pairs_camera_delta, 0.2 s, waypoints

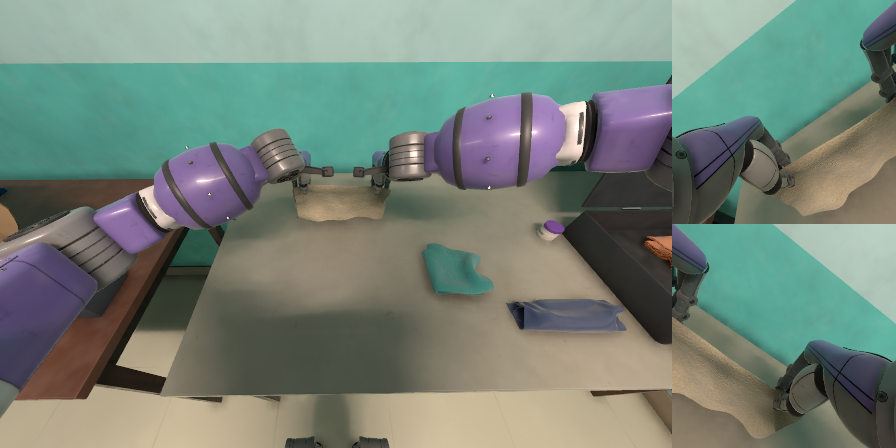R 107 -99 590, 0 51 86, 0 -86 51, 0, tips 15 35 125, 22 51 126, 4 50 125, -12 47 122. L -80 -100 590, 0 51 86, 0 86 -51, 1, tips 15 -34 125, 21 -51 126, 4 -50 126, -12 -47 122. Base. Head 0 49. Camera 520, 0 -66 -75

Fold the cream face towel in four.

R: position x=+0 y=-6 z=-3 rotation rx=+1.4 ry=-0.1 rz=-0.1 grip=-1 thumb thumb_x=+4 thumb_y=+33 thumb_z=-14 index index_x=-3 index_y=-18 index_z=-8 middle middle_x=+0 middle_y=-8 middle_z=-4 ring ring_x=+0 ring_y=+1 ring_z=+0 | L: position x=+0 y=-6 z=-4 rotation rx=+1.3 ry=+0.0 rz=+0.0 grip=-1 thumb thumb_x=+4 thumb_y=-31 thumb_z=-13 index index_x=-2 index_y=+19 index_z=-9 middle middle_x=+1 middle_y=+10 middle_z=-5 ring ring_x=+0 ring_y=-1 ring_z=+0 | base forward=+0 left=+0 turn_left=+0.0
